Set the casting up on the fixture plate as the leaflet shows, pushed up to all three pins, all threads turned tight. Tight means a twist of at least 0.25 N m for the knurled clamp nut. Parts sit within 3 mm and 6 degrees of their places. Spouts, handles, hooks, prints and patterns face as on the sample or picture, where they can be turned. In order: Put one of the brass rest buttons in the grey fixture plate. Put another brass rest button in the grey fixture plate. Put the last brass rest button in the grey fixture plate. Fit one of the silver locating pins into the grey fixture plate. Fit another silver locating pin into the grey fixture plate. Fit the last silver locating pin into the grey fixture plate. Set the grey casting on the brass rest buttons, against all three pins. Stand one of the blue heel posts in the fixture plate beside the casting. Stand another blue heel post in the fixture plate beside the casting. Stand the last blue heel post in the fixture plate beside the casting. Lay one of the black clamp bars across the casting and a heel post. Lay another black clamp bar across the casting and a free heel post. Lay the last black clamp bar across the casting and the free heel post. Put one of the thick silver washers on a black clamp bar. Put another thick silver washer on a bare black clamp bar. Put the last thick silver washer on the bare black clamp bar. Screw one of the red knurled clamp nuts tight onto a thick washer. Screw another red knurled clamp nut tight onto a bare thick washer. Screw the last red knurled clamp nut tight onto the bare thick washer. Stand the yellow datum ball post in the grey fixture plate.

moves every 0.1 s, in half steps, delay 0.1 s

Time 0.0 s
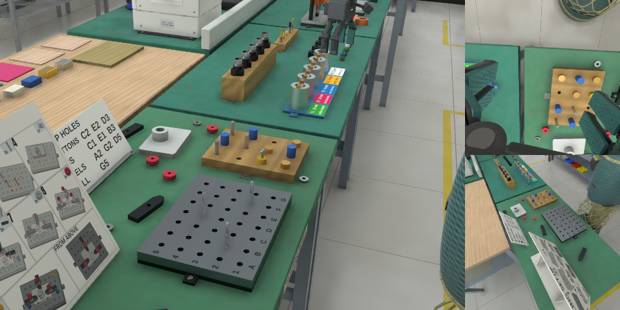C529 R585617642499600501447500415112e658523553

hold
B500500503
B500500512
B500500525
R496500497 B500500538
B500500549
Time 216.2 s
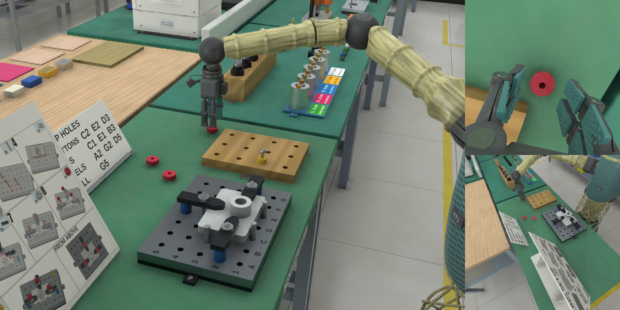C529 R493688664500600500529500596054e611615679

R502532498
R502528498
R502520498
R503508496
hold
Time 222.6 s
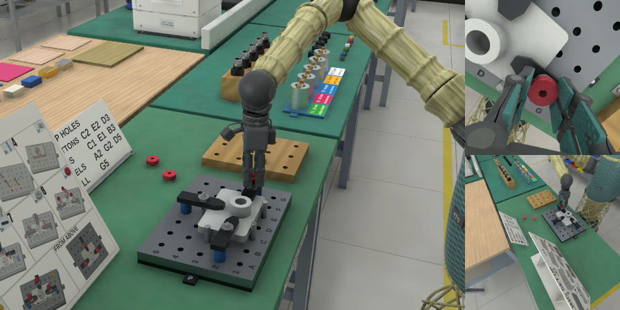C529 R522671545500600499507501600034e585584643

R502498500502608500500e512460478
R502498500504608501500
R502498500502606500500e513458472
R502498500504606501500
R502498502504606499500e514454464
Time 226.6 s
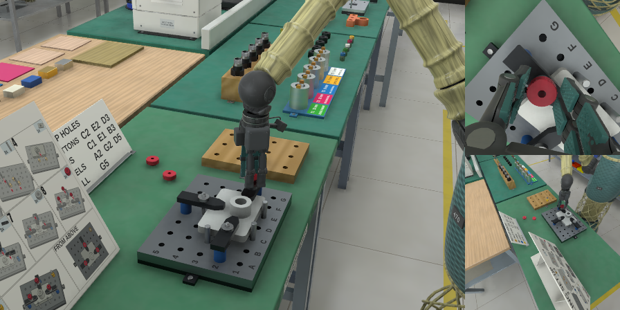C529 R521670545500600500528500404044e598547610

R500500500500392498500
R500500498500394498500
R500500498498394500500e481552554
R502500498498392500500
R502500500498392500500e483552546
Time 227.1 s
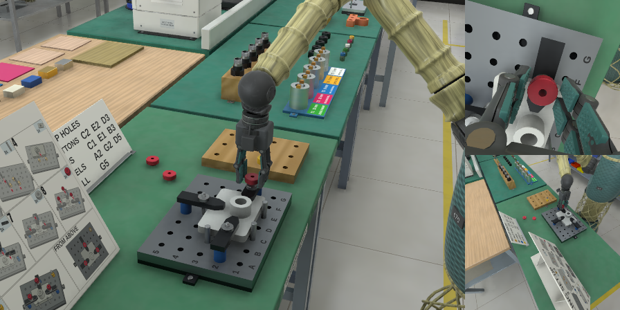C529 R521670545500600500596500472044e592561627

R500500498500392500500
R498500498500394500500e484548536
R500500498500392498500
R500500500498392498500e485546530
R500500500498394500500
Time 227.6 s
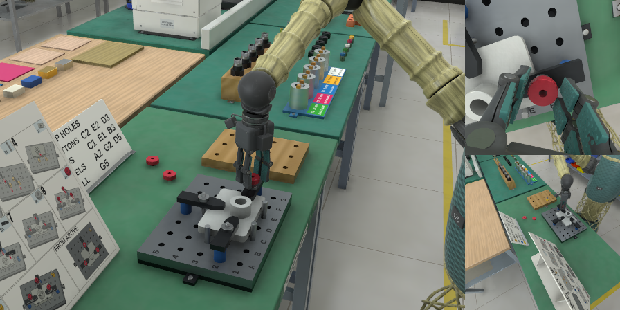C529 R521670545500600500574500567044e588574637

R500500500498392500500e488542524
R502500498500392500500
R500500498500392500500e489538519
R500500498500392500500
R500500500498394498500e489536517
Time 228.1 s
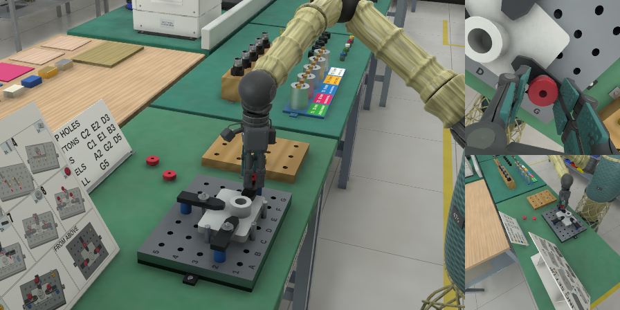C529 R521670545500600500482500598044e585584643

R500500500498400500487
R500500500500430500500
R500500498500474500500
R500500498500534500500e500496498
R500500498502584500500
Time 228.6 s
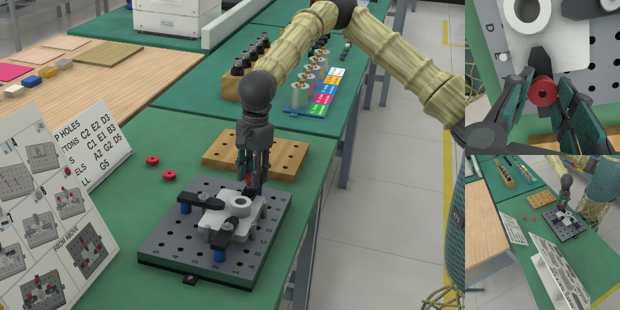C529 R521671545500600500432500573034e583590646

R500500500502604500500e508470485
R500500500502608500500
R500500498502608500500e509466483
R500500498502608500500
R500500498502608500500
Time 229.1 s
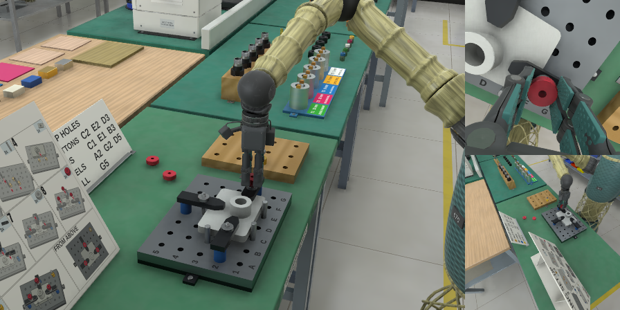C529 R521671545500600499522500598034e585583643

R500500498502608500500e512460476
R500500498502606500500
R500500498502606500500e511458469
R500500498502608500500
R500500498502608498500e512454463
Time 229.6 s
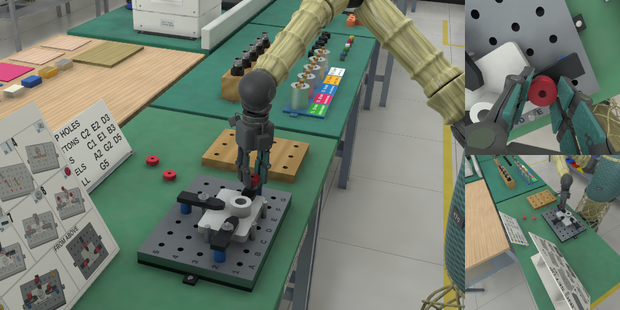C529 R521671545500600499594501534034e589572636

R500500498502608498500
R500500498502608498500e515452456
R500500498502606500500
R500502498502608500500e517450446
R500502498502608500500
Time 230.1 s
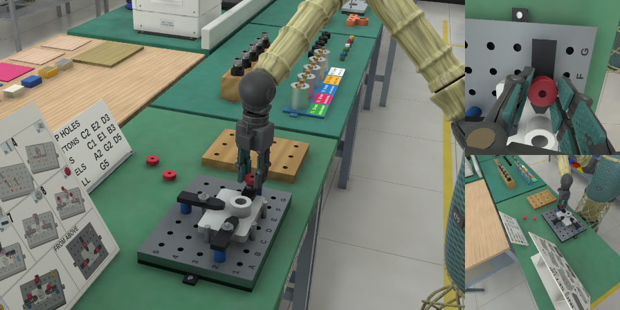C529 R521671545500600499579500438034e593559625

R500502498502608500500e519448434
R500502498502608498500
R500502498502606498500e520452424
R500502498502608500500
R500502498502606500500e522456414
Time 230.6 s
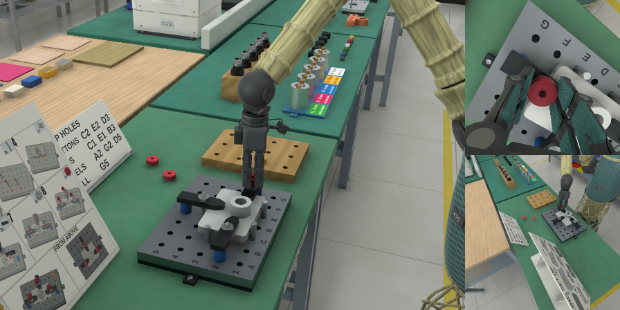C529 R521671545500600499490499401034e599546608

R500502498504608501500
R500502500504608499500e521464406
R500502500502608498500
R502502500502606498500
R502502500504608499500e517478395
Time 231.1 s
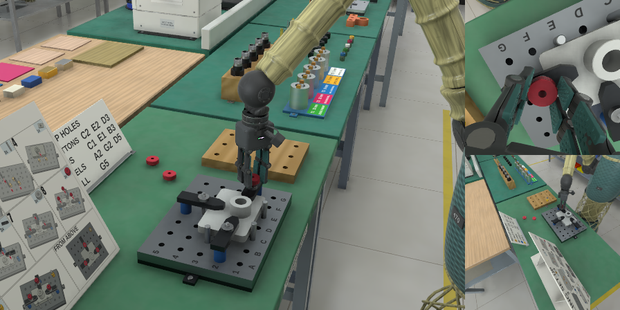C529 R521671545500600499410499456034e605536585

R502502498504600499500
R500502500504562499500
hold
hold
R502502500500500500500
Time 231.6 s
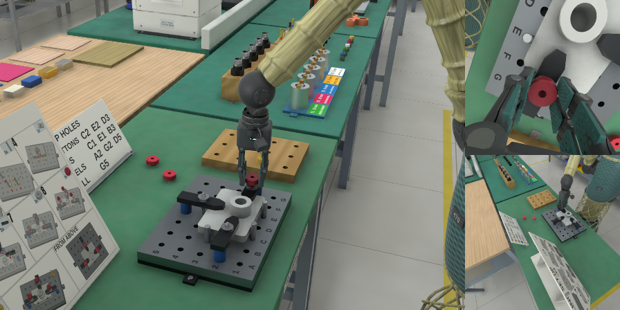C529 R521671545500600500401500513034e608532566

hold
hold
R502502500500506500510
hold
R500502500500466500500
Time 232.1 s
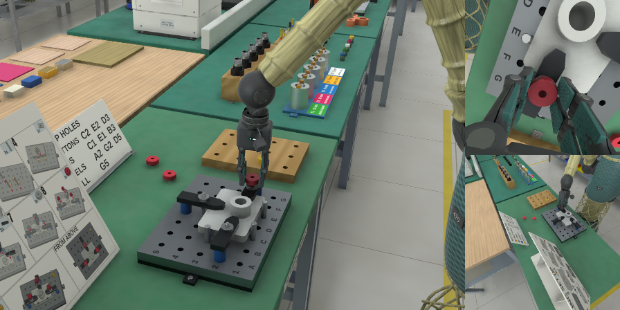C529 R521671545500600500401500516041e608532565

R500500498500418498500e483512580
R500500502498396498500
R500500502498390500500
R500498498498392500500
R501498496498392500500e477532596
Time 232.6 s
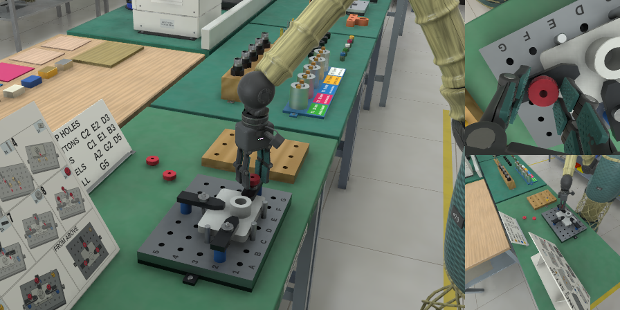C529 R521671545500600500420500441044e605535583

R500500500498392500500e476540598
R500502502498394500500
R500500500500392500500e476546585
R501498496500392500500
R500500498498394500500
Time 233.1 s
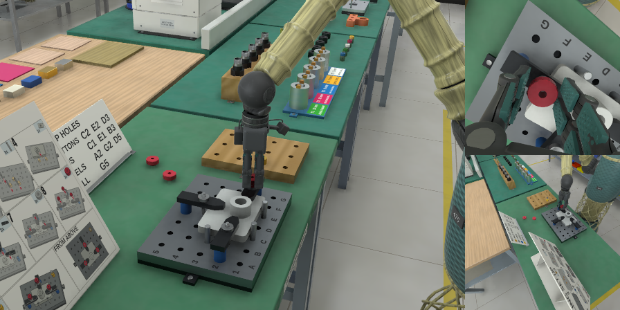C529 R521671545500600500508500400044e599546608

R500502500498392500500e479554570
R500500500500392500500
R500500500500392500500e479556557
R500500498498394498500
R500500500498394498500e480554548
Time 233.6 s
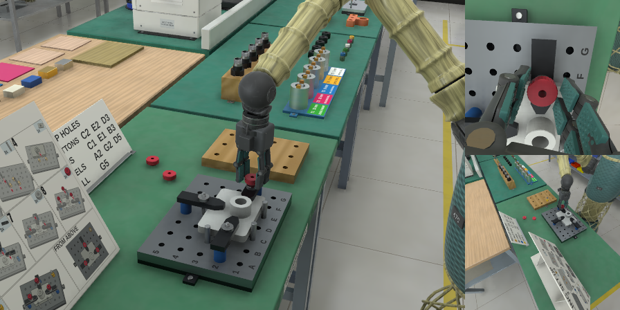C529 R521671545500600500589500454044e593559625

R500500500500392500500
R500500498500392500500e484548538
R501500496498394500500
R500500500498392500500
R500500500500392500500e485542528
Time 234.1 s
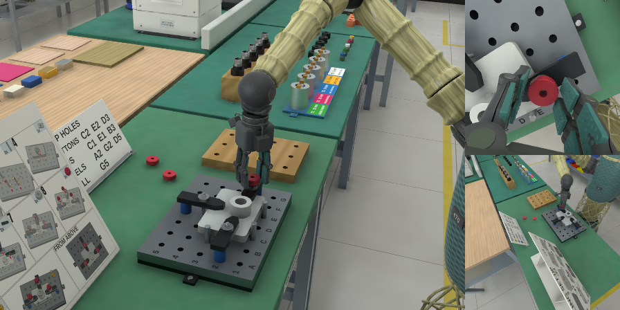C529 R521671545500600500586500550044e588573636

R500500498500392500500
R500500498498392498500e486542522
R500500500498392498500
R500500500500392500500e489538519
R500498498500394500500
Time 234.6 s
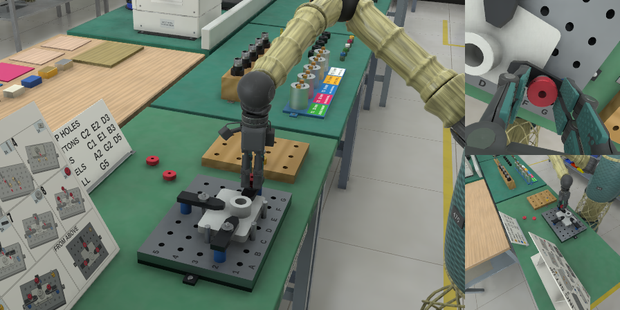C529 R521671545500600500502500600044e585584643

R502500498500394500500
R500500498498400500487e492532513
R500500500498430500500
R500502500500474500500
R500502500500534500500
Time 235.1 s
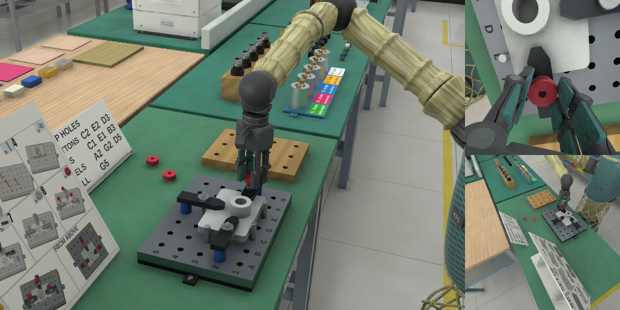C529 R521671545500600500430500571034e583591646

R500502500500584500500e506478491
R500502500502604500500
R500502500502610500500e508468485
R500502498502608500500
R500502498502608500500e509464481
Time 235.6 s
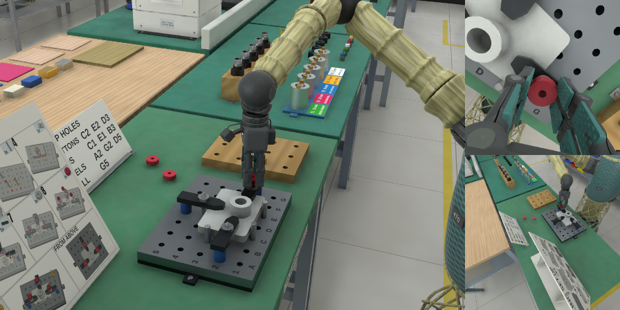C529 R521671545500600500502500600034e584586644

R500502498502608500500
R500502498502608500500e510460475
R500502498502606500500
R500502498502608500500e511458471
R500502498502606498500
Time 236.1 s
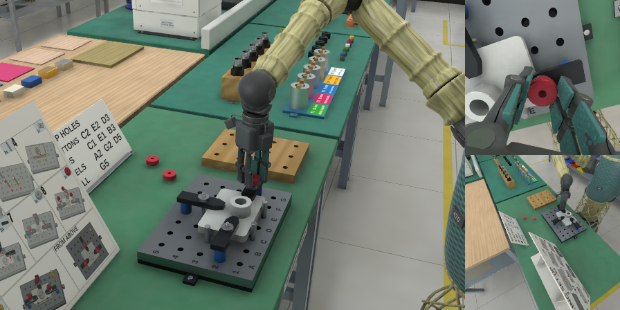C529 R521671545500600499586501552034e588575639

R500502498502608498500e514454464
R500502498502608500500
R500502498502608500500e515452458
R500502498502608500500
R500504498502608500500
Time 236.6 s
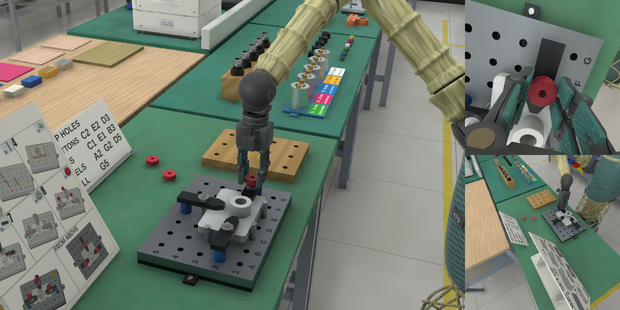C529 R521671545500600499589500455034e592563629

R500504498502606498500e517450442
R500504498502606498500
R500504498502606500500e519450432
R500504498502608500500
R500504498502608500500e519452420
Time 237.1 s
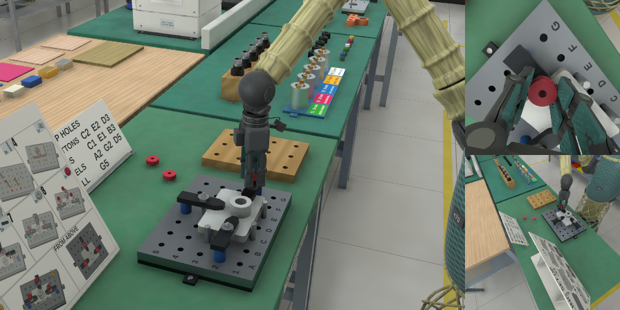C529 R521671545500600499510499400034e597550614

R500504498504608499500
R500504498504608499500e519458408
R500504498504608499500
R500504500504606499500
R500504500504606499500e518472398
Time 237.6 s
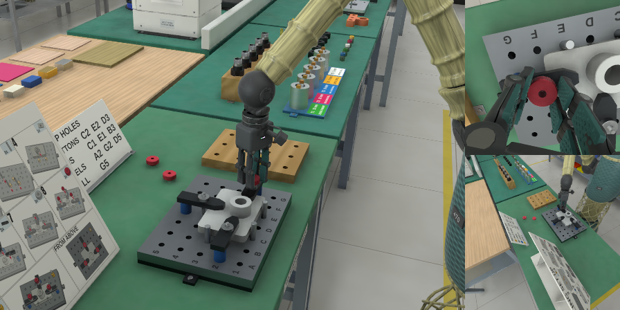C529 R521671545500600499421499439034e603538592

R502504500504608499500
R502504500504600499500
R500504500504562499500e508492434
R500504500502522498500
hold
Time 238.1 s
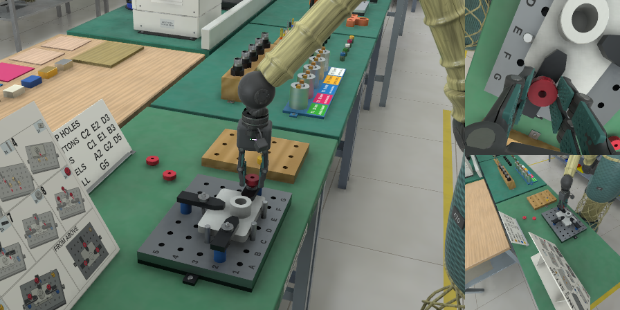C529 R521671545500600500401500513034e607533569

hold
R500500500500500500500
hold
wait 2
R500500500500500500500
hold
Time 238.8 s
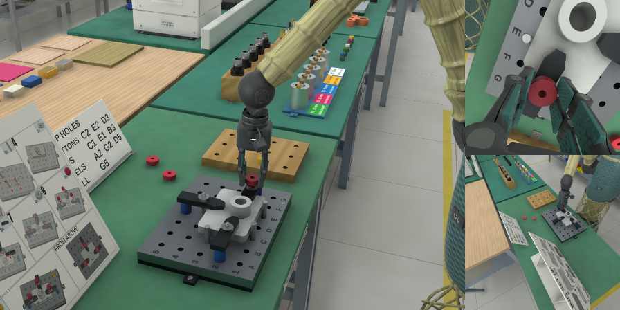C529 R521671545500600500401500514034e607532569

hold
hold
R502502500500504500510
R502504500500502500500
R502502498500462500500
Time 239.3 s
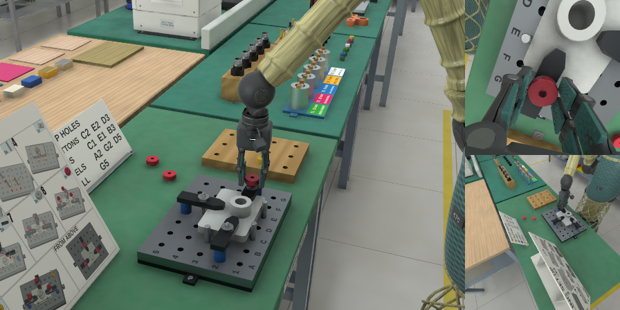C529 R521671545500600500401500517044e607532568

R500500498500418500500e484512572
R500500502500396500500
R500500502500392500500e480526598
R500500498498392500500
R500500498498394500500
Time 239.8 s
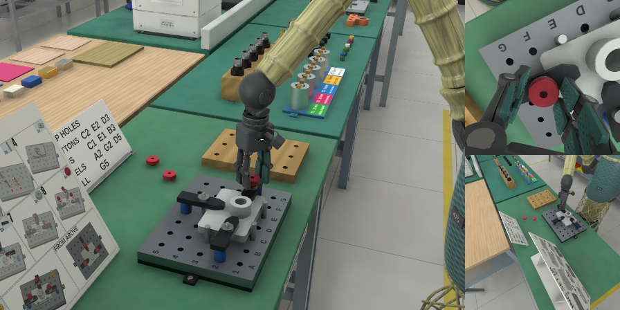C529 R522671545500600500420500441044e604536586

R500500500500394500500e476538587
R500500500500392498500
R500500498498394498500
R500500498498394500500e478550577
R500498500498394500500
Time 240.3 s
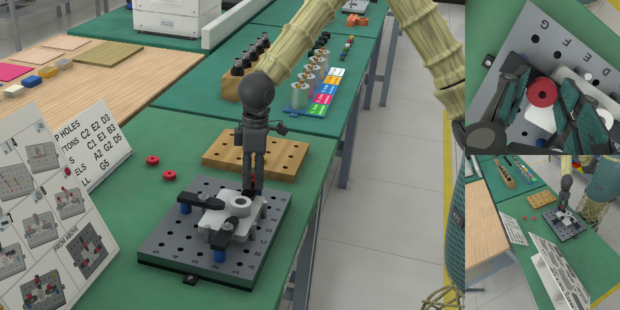C529 R521671545500600500508500400044e598547609

R500500500498392500500e479554568
R500502498500392500500
R500500498500392500500e479554553
R500498498498394500500
R500500500498394500500e483552546
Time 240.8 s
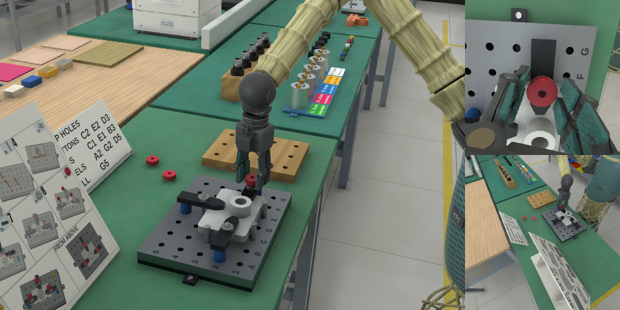C529 R522671545500600500589500454044e592561627

R500500500500392500500
R500500498500394500500e484548534
R500500498500392498500
R500502500498392498500e485546530
R500500500498394500500
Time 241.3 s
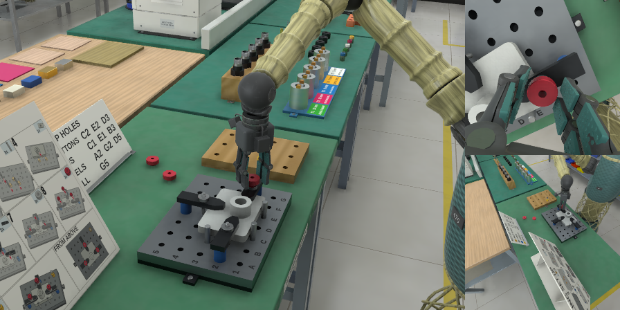C529 R521671545500600500586500551044e588574637

R502500498500392500500e486542524
R502500498500392500500
R500500498498394500500
R500500500498394500500e489536517
R500500500500392500500
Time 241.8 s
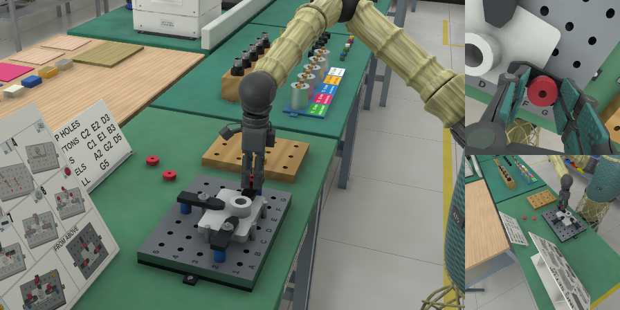C529 R522671545500600500503500600044e585584643

R498500500500392500500e490534513
R500500498500398498486
R500500498500432498500
hold
R500500500500534500500e502496500
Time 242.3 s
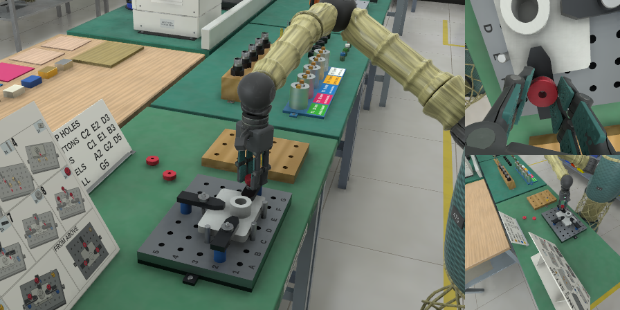C529 R521672545500600500430500571034e582592646

R500500500500584502500
R500500500500604502500e510472489
R500500500502606500500
R500500500502606500500e508468485
R500500498502608500500
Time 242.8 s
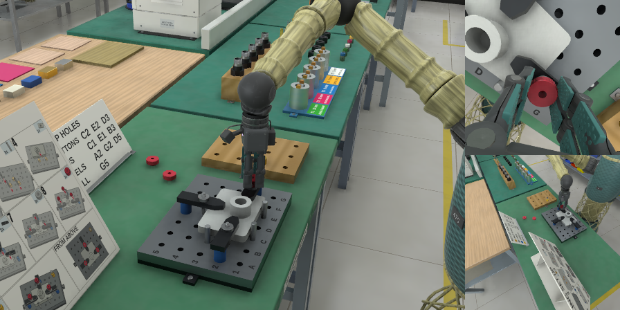C529 R521672545500600500502500600034e584586644

R500500498502608500500e509464479
R500500498502608500500
R500500498502608500500e510460475
R502500498502606500500
R502500498502608498500e511456467
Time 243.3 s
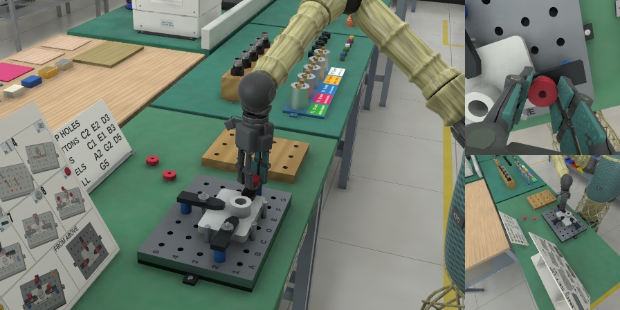C529 R521672545500600499586501552034e587577639

R500500498502608498500
R500500498502608498500e512454461
R500500498502608498500
R500502498502606498500e513452454
R500502498502606498500
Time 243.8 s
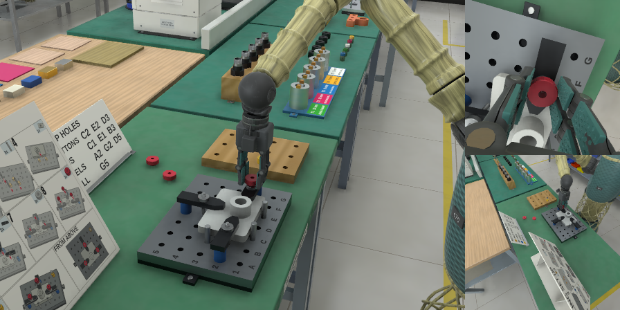C529 R521672545500600499589500455034e591564630

R500502498502608498500e517450446
R500502498502608498500
R500502498502608500500e518450436
R502502498502608500500
R502502500502608498500e521450420
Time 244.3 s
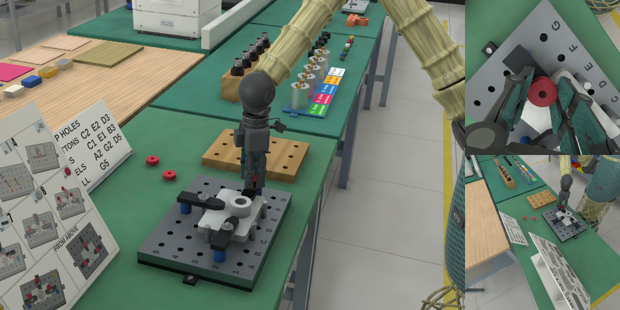C529 R521672545500600499510499400034e596551616

R502502498504608499500e520452414
R502502498504608499500
R502502500504608499500e519460404
R502502500504608499500
R502502500504608499500e518470398
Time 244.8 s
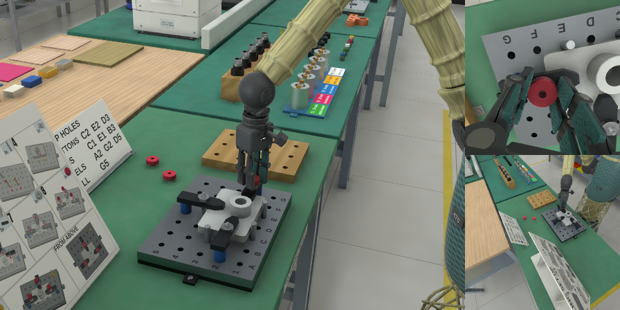C529 R521672545500600499420499439034e602539594

R502502500504606499500
R502502500502600498500
R502502500502562498500
hold
R502502500502504498500
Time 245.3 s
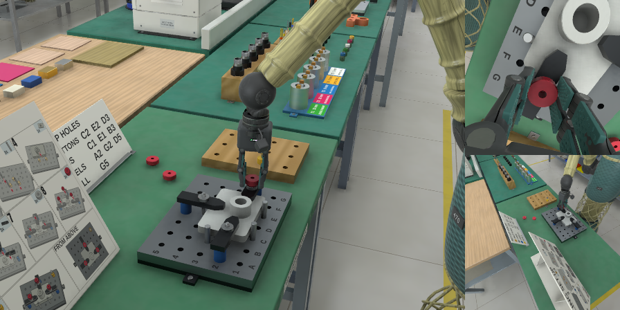C529 R521672545499600499401499512033e607533572

hold
R500500500500500500500
hold
hold
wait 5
R500500500500500500510
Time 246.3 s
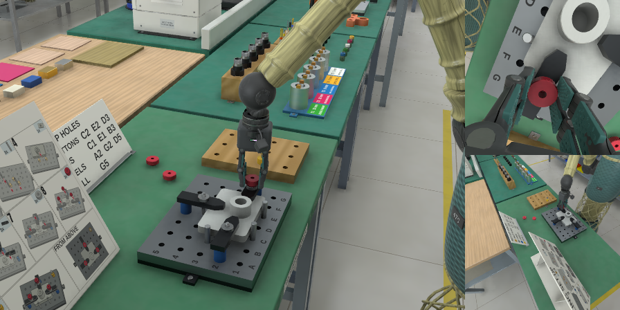C529 R521672545499600499401499512033e607533571

hold
R502500500502502498500
hold
R500500498
hold
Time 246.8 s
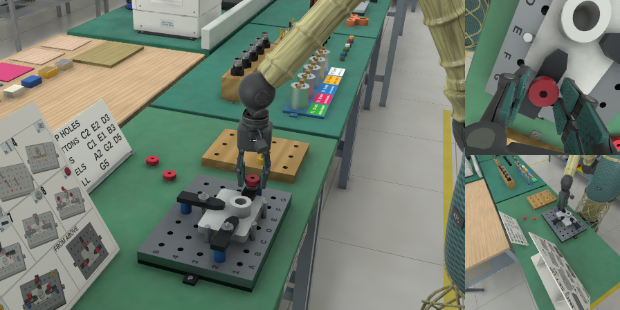C529 R522672545500600500401500513044e607533570

hold
hold
hold
R500496498
R500488500
R500476500
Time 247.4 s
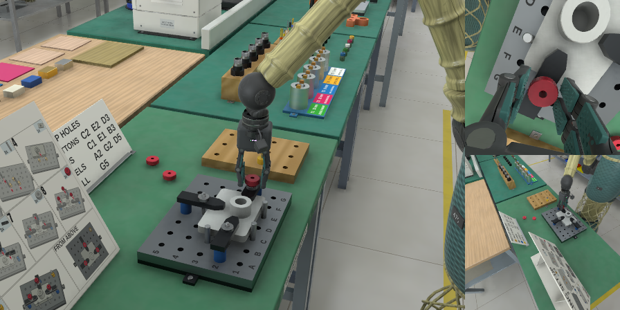C529 R521671545500600500401500513044e607533570

R500468500
R495468505
R486474512
R475484520500496500500
R465492529500492500510
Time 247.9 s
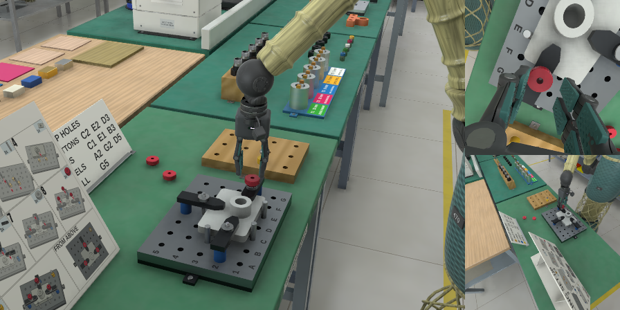C529 R519664547500600500401500512044e610531571

R458498536500484500500e471518544
R448500544500476500500e465526555
R441506551500470500500
R437510555500466500500
R435512554500464500500
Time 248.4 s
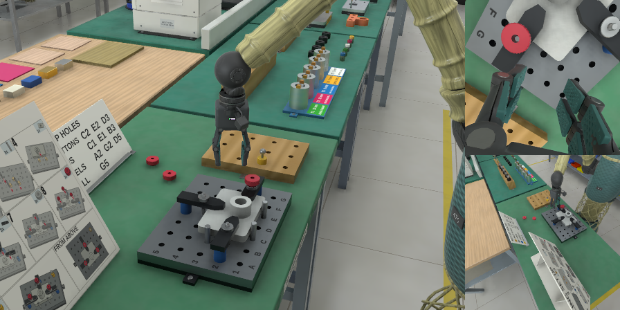C529 R506664559500600500400500492054e603537583

R434514556500464500500
R434516556500464500500
R434518556500464502500e456550558
R434518556500464502500e457552556
R435520554500464502500e458554548
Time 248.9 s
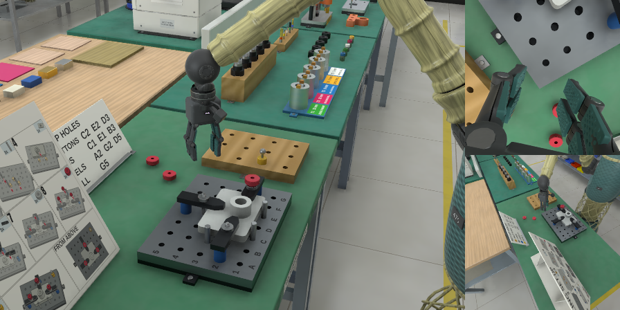C529 R488668575501600500409500459054e590549598

R435520554500466500500
R435520554500466500500
R435522554500464502500
R437524555500464502500
R437524553500464502500
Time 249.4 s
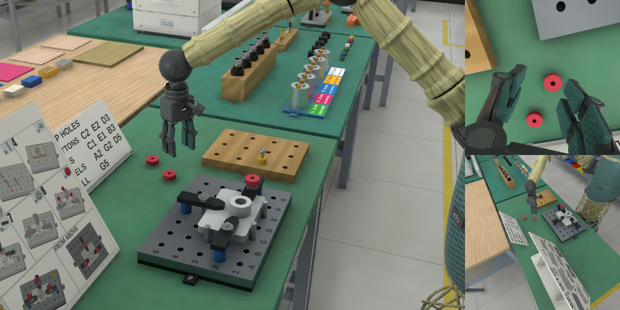C529 R470674590501600500428500431054e578565609

R437526553500464502500
R444528548500468502500e464564523
R449528542500474502500e467560517
R458526536502482502500e470550507
R467524527502490502500
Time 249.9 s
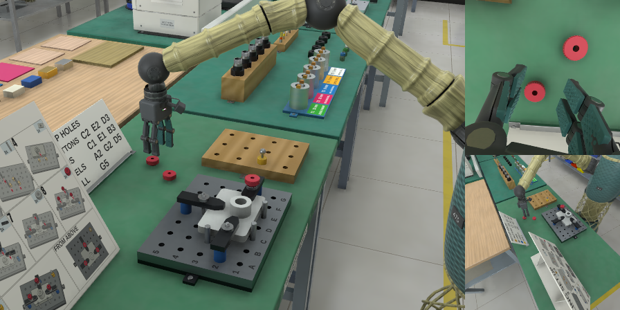C529 R454681604501600499451500413054e568582615

R477522517500494502500
R487522508
R493516505
R500508500502500500500
hold
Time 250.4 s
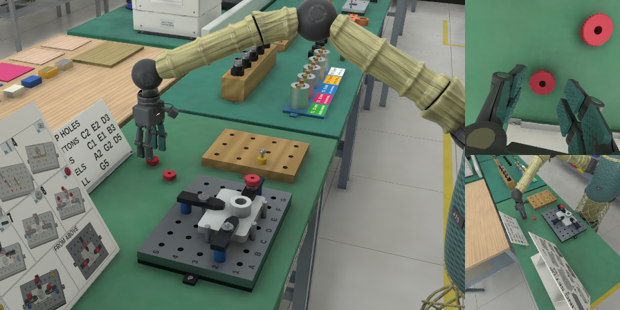C529 R450687608500600500454500411054e564590616

R500496498
hold
hold
hold
R502506498
